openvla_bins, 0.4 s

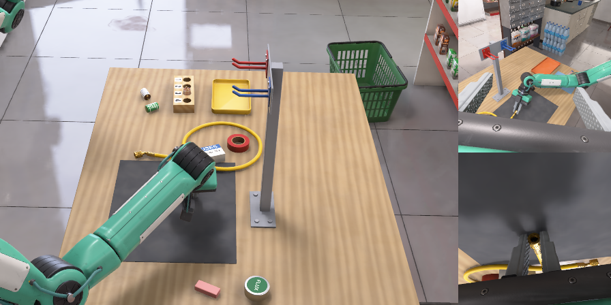R -93 94 1560, -9 34 94, -99 5 -11, 15. L -307 -457 1375, 54 74 -40, -83 39 -39, 110. Camera 1062, 3 -78 -62

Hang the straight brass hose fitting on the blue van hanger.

131 110 116 125 141 103 1 128 128 128 128 128 128 255
